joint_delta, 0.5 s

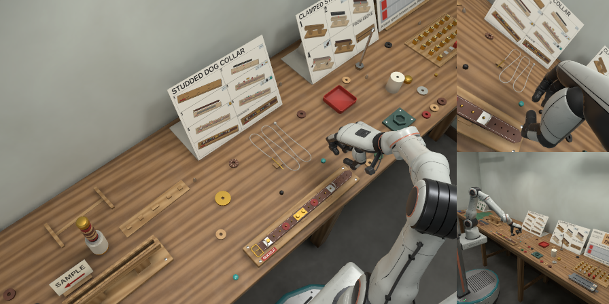R joints 59 10 123 49 46 -115, 430 -353 105, 7 -1 -100, 100 -4 7, 10, tips 24 45 154, 25 89 156, 9 61 105, -14 57 93, -30 56 84. Torso joints 513. Base. Camera 126 452 1361, 39 -36 -85, -68 -74 0

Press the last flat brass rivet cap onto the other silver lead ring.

R500500500500500500501i500500499m500501500r500500500l500500500 B493340498
